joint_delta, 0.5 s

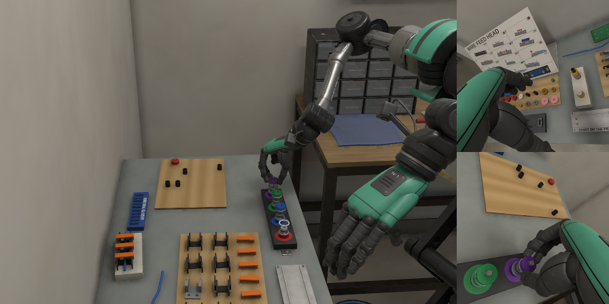R joints 77 93 -102 132 -147 80 -65, 352 -412 70, 2 1 -100, 48 -88 0, 17, tips 15 31 125, 24 64 126, 6 63 125, -10 43 56, -22 42 51. L joints 66 34 -32 101 42 -103 34, 564 192 321, 0 0 -100, -100 0 0, 96, tips 15 12 123, 21 -106 124, 4 -106 125, -13 -107 122, -28 -104 102. Torso joints 284. Base. Camera 1029 693 827, -39 -79 -47, -90 44 0

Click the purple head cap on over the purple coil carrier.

R507506513509514515485509t500495500i500505500m500504500r500500500l501499501 B500500500
